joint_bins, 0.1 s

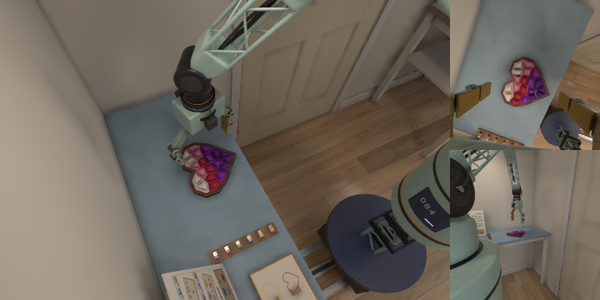R joints 36 48 95 0 37 40, 706 -488 146, 0 0 -100, -97 -26 0, 176. Torso joints 202. Base. Camera 860 -7 986, -22 -45 -87, -90 43 1

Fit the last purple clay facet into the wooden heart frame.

done
